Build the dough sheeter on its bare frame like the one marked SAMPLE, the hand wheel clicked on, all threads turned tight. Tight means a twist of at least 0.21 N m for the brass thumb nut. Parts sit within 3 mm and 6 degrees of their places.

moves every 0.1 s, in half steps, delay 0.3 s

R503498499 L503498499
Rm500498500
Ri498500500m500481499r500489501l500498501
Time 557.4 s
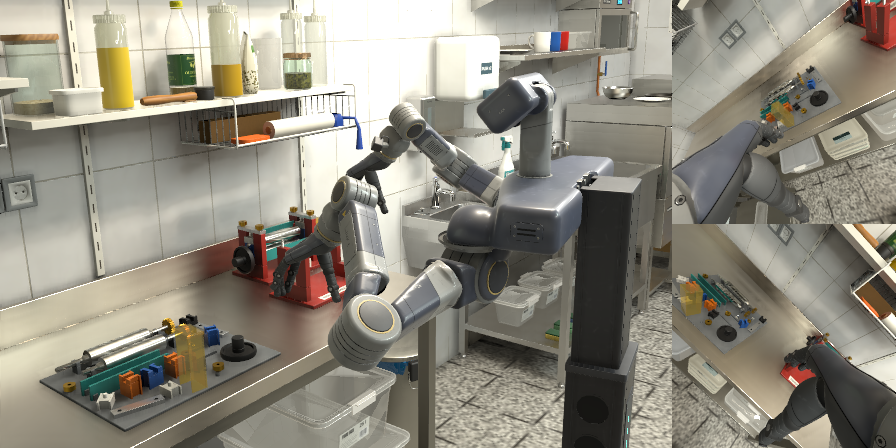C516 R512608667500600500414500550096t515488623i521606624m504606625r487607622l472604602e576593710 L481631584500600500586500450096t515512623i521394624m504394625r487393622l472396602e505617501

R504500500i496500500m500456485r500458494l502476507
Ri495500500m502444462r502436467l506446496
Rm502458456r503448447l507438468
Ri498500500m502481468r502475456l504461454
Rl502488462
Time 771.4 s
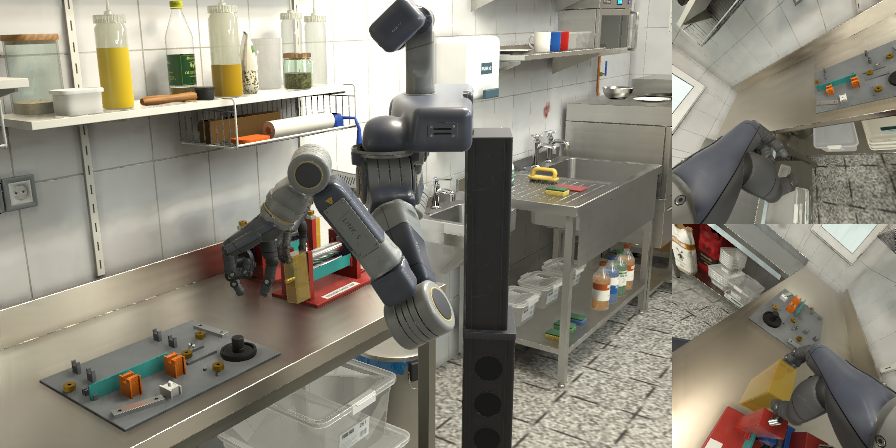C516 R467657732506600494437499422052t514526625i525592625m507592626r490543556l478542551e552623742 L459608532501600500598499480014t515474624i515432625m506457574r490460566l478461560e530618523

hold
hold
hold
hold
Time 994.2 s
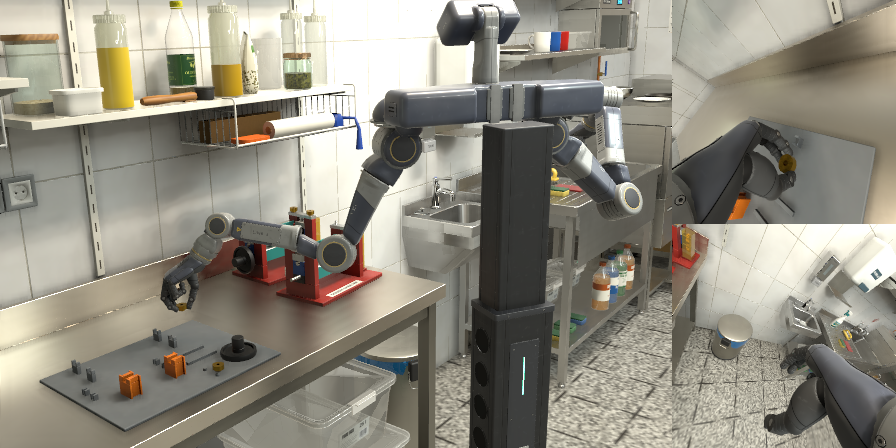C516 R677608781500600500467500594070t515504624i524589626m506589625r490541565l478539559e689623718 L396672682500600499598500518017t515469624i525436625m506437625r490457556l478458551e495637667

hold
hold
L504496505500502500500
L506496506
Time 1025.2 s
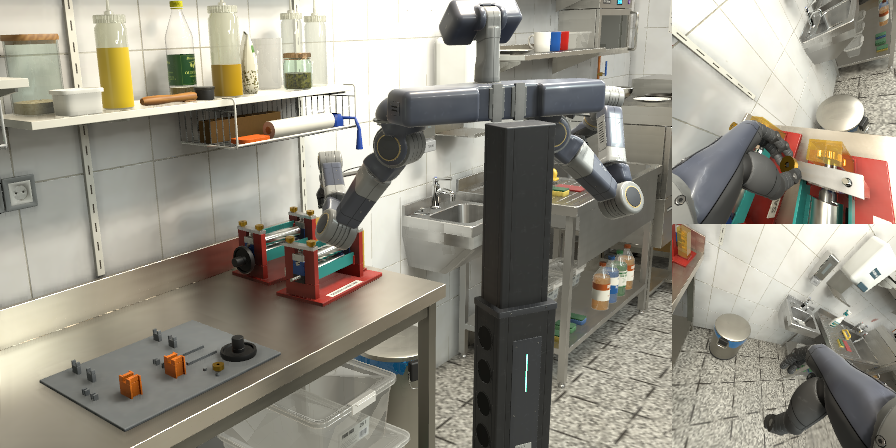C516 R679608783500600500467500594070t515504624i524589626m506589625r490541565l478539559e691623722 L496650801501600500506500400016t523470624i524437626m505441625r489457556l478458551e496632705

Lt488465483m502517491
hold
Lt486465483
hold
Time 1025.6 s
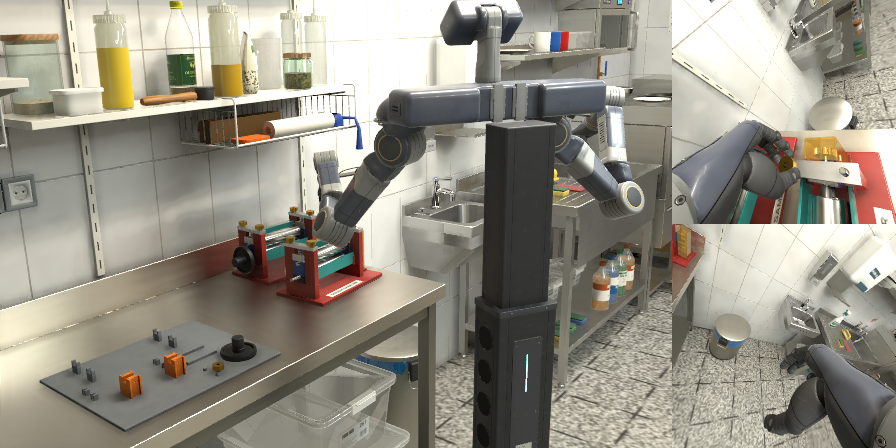C516 R679608783500600500467500594070t515504624i524589626m506589625r490541565l478539559e692623722 L496650801501600499491499400014t523469624i525439625m504440625r489457556l478458551e494630705

Li496516493m498517491
hold
L500496496
L500496496
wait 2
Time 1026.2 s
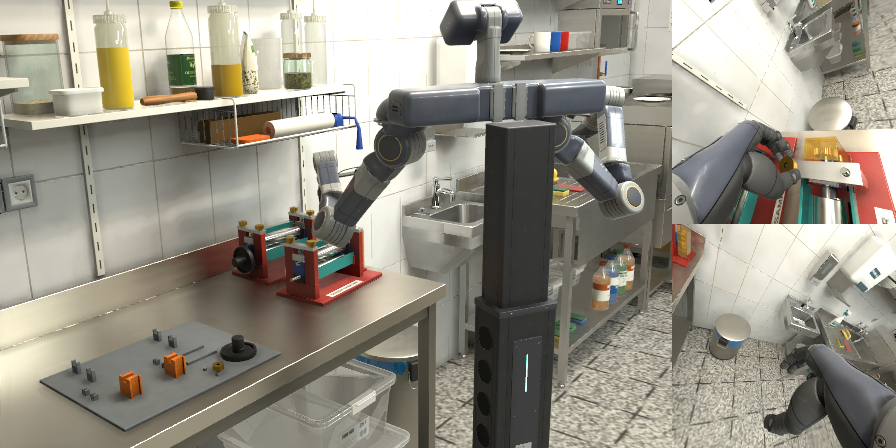C516 R679608783500600500467500594070t515504624i524589626m506589625r490541565l478539559e692623722 L496650801501600499491499400016t522470624i525439625m508438625r489457556l478458551e494630705

L500496496t493481493i498508497m499509496
Lt501500500i500501500m500501500
Lt500502500i500499500m500499500
Lt499503500i500498500m501498500
Lt498503500i500497500m501496500
Lt497507500i500493500m500492500r500501502l500501501
Lt495508500i499490500m499490499r500502504l501502505
Lt495506500i498492500r500501503l500501504
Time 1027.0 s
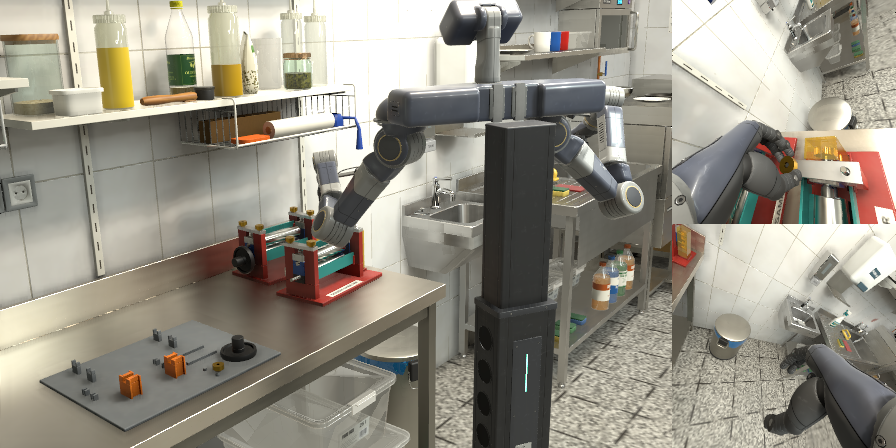C516 R679608783500600500467500594070t515504624i524589626m506589625r490541565l478539559e691623722 L496650801500600500490500400021t523472624i526437625m507436626r489457556l478458551e494630705

Lt495502500i498496500m499497500r500501506l501502504
Lm500501500l501501504
L499486497r500501505l501501504
L499464497m500501500r500500502
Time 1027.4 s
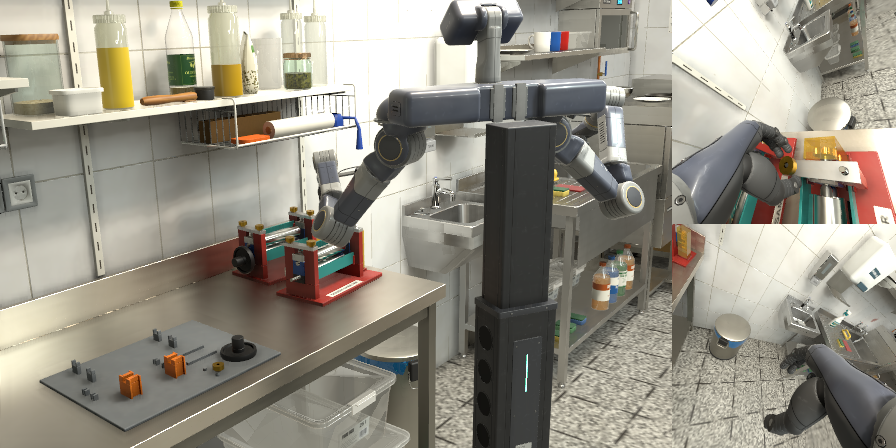C516 R679608783500600500467500594070t515504624i524589626m506589625r490541565l478539559e691623722 L496650801501600499490500401038t518480624i525427625m507426625r490459560l478460554e494630705

L495444493500496500500r500500502
L485432482500488500500l500500501
L470436469500478500500
L456454456500470500500
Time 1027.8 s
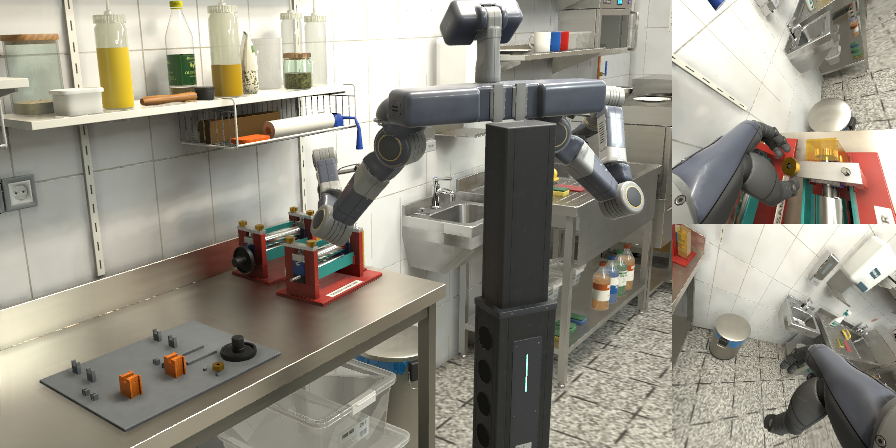C516 R679608783500600500467500594070t515504624i524589626m506589625r490541565l478539559e691623722 L496647801501600499490499400038t516480624i524426625m507427625r490460565l479461559e493629706

L452478451500470500500
L454500455500478500500
L468510468500486500500e499508474
L486506485
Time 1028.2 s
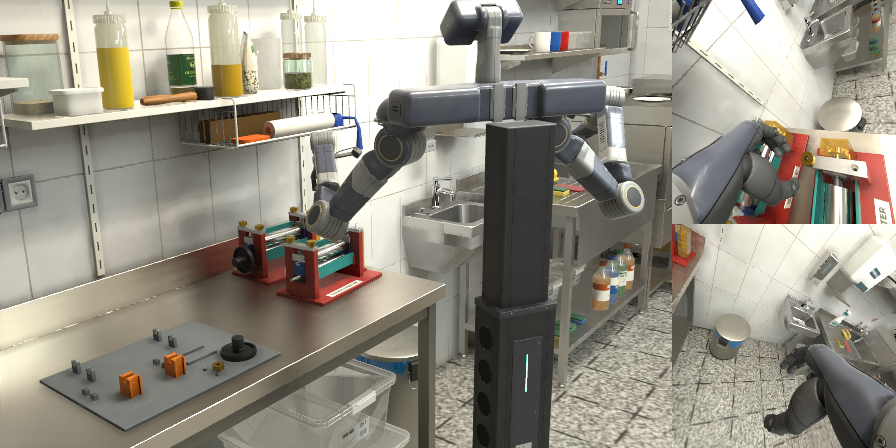C516 R679608783500600500467500594070t515504624i524589626m506589625r490541565l478539559e692623722 L490634795501600500505500400038t515480624i524426625m506427625r490459566l478461560e490627705

hold
hold
hold
hold
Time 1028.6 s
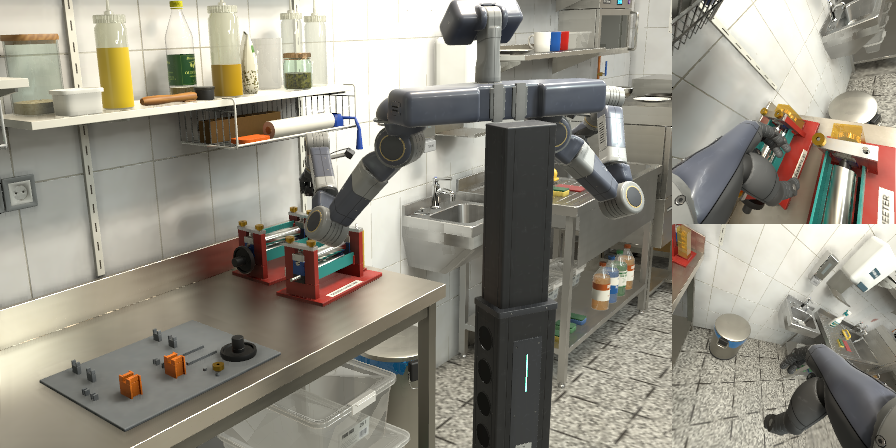C516 R679608783500600500467500594070t515504624i524589626m506589625r490541565l478539559e691623722 L483635789501600500517500401038t515480624i524426625m506427625r490459566l478461560e490629700

L499500497
hold
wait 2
L501500498 B500499503
B500498513
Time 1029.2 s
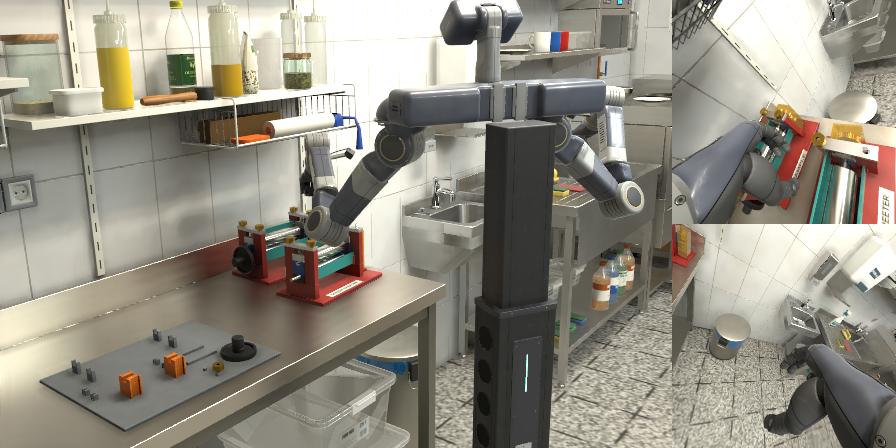C516 R679608783500600500467500594070t515504624i524589626m506589625r490541565l478539559e691623722 L483635789501600500517500401038t515480624i524426625m506427625r490459566l478461560e490629700

B501495528
B501493542
L498500499 B501491554
B502489563
B502488570
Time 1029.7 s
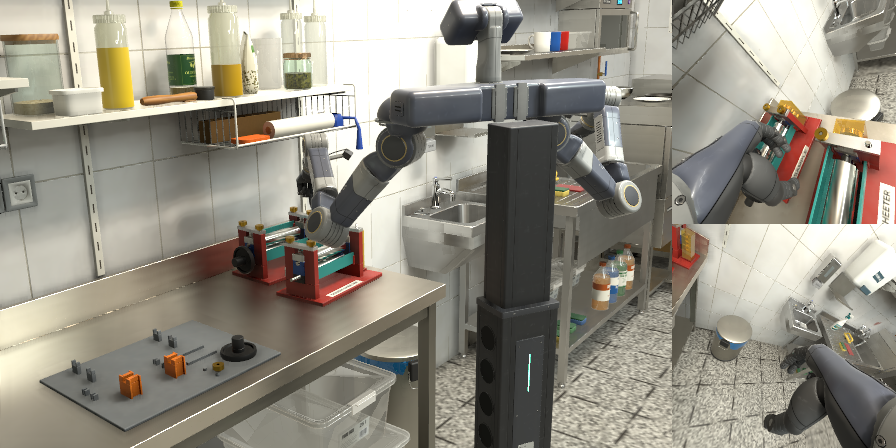C516 R675608786500600500463500593070t515504624i524589626m506589625r490541565l478539559e690623726 L480635785501600500521500402038t515480624i524426625m506427625r490459566l478461560e490629696

B502488572
B502488572
B503488569
B502489562
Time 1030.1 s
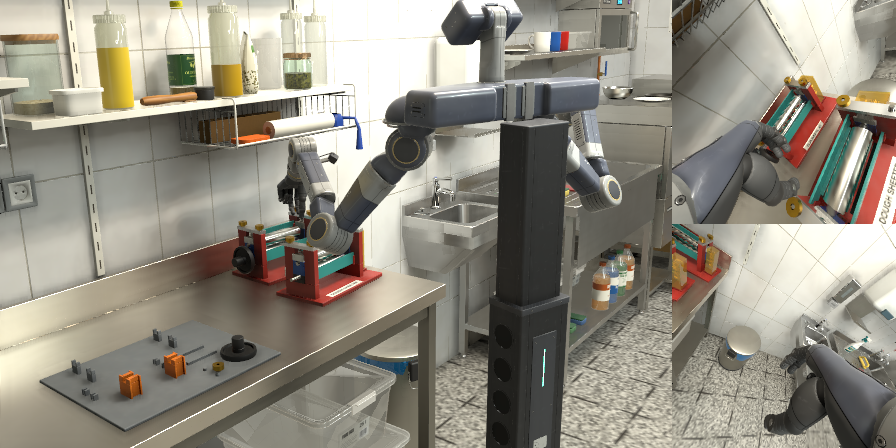C516 R658608802500600500447500585070t515504624i524589626m506589625r490541565l478539559e684623746 L466635765501600500538500408038t515480624i524426625m506427625r490459566l478461560e492629680

B501491552
B501493541
B501495528
B500498513
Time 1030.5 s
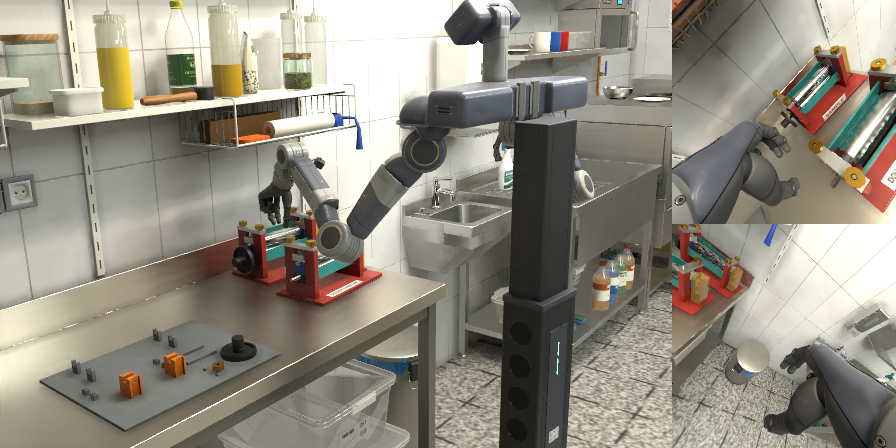C516 R635608816500600500430500572070t515504624i524589626m506589625r490541565l478539559e673623766 L455635739501600500557500418038t515480624i524426625m506427625r490459566l478461560e499629662

hold
hold
hold
hold
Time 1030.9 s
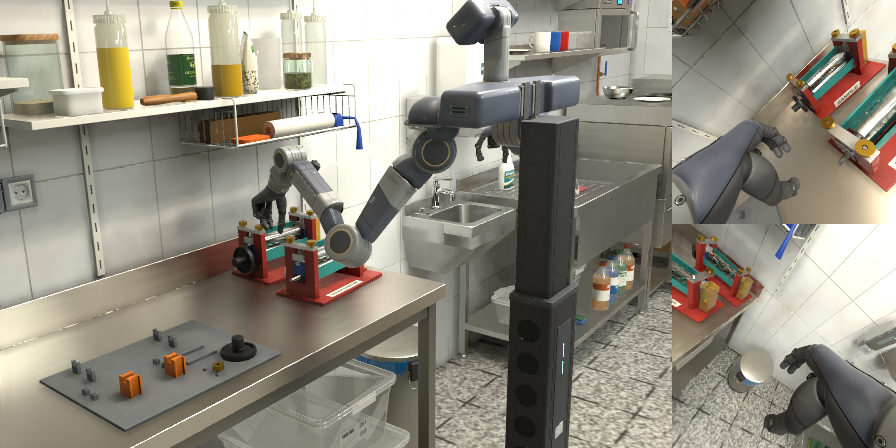C516 R625608820500600500424500565070t515504624i524589626m506589625r490541565l478539559e666623774 L453635728501600500564500423038t515480624i524426625m506427625r490459566l478461560e503629654

hold
L492488470500494500500t500498500i500501500
L483478437500486500500t500493499i500504499m500503499r500500499l501499499
L477488413500476500500t500497500i500502500m500501500r500501500l501500500
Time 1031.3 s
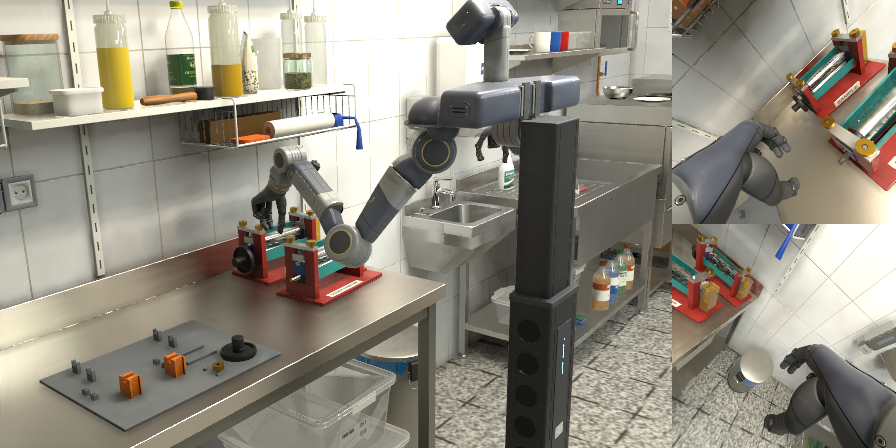C516 R625608820500600500424500565070t515504624i524589626m506589625r490541565l478539559e667623774 L453635728501600500564500423038t515480624i524426625m506427625r490459566l478461560e503629654

L474506402500468500500t500492498i500504499m500505499r500500498l500499498
L473514403500464500500t499503501i500499501m500499501r500500501l500500501
L475518411500462500500
L477522420500462500500e528516479
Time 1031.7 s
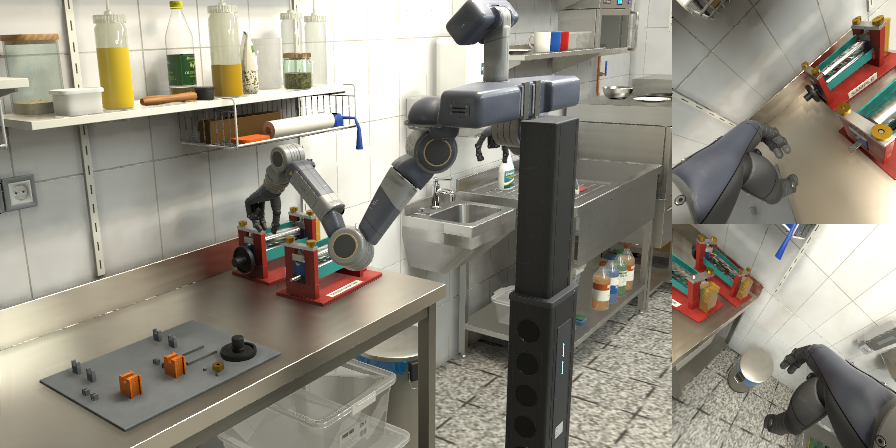C516 R625608820500600500424500565070t515504624i524589626m506589625r490541565l478539559e667623774 L449633714501600500573500432032t516476624i524429625m506428625r490460566l479461559e504630650

L478522422500464500500i500499500
L479522425497464501500
L480522426497462501500
L481524429500462500500
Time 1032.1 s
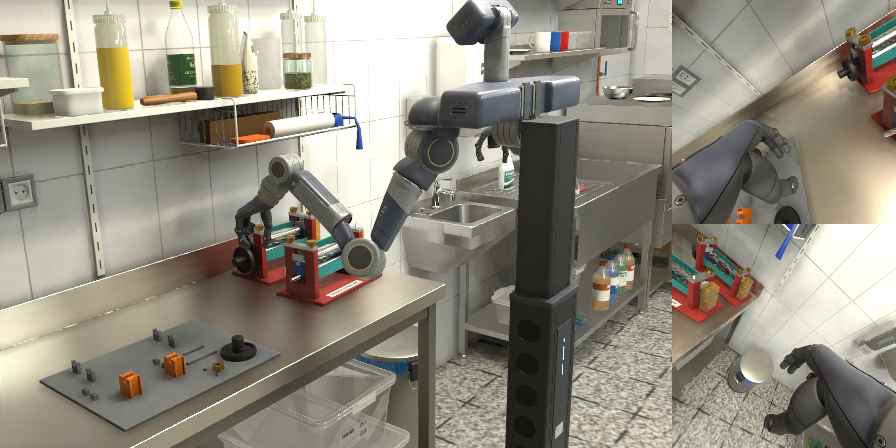C516 R625608820500600500424500565070t515504624i524589626m506589625r490541565l478539559e667623774 L443637696501600501590500455035t515478625i524428626m506428625r490460566l479461560e512634645

L482526432500462500500
L481526433500462500500
L482528432500462500500
L482530432499464502500
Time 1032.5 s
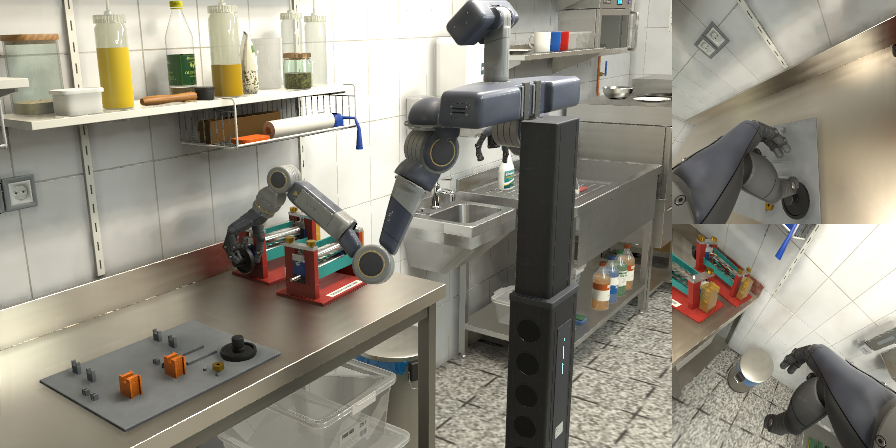C516 R625608820500600500424500565070t515504624i524589626m506589625r490541565l478539559e667623774 L438643680500600501598500482035t515478625i524428626m506427625r490460566l479461560e517637643

L482532432497464501500e510502494
L480534431498462499500
L480536431500462500500
L480542431500462500500
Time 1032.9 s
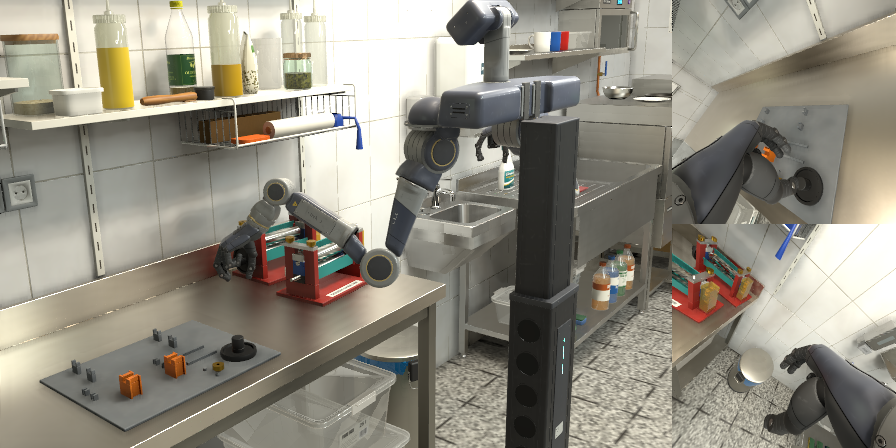C516 R625608820500600500424500565070t515504624i524589626m506589625r490541565l478539559e667623774 L434649666500600501599500510035t515478625i524428626m506427625r490460566l479461560e521639643

L481546429500462500500
L479554428499464502500
L480564426499464502500
L483572437500470500500
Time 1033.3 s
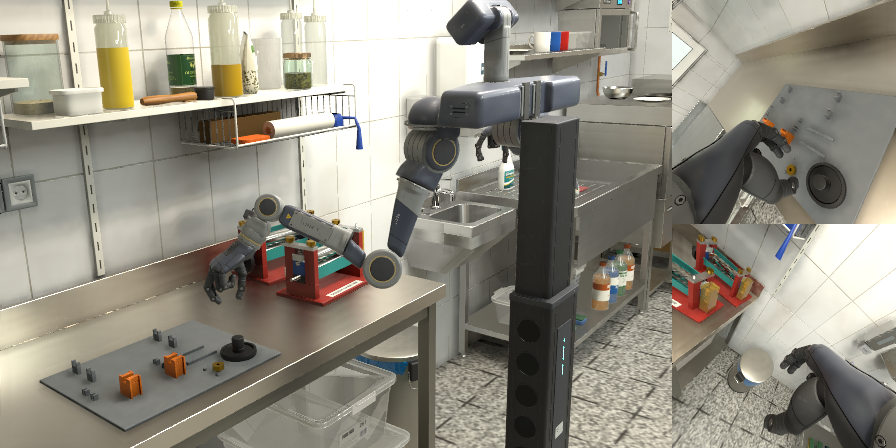C516 R625608820500600500424500565070t515504624i524589626m506589625r490541565l478539559e666623774 L429658651501600501592499538035t515478625i524428626m506427625r490460566l479461560e522639643

L487576451499478502500e500498496
L494566471499488502500
L499550486
L502528497
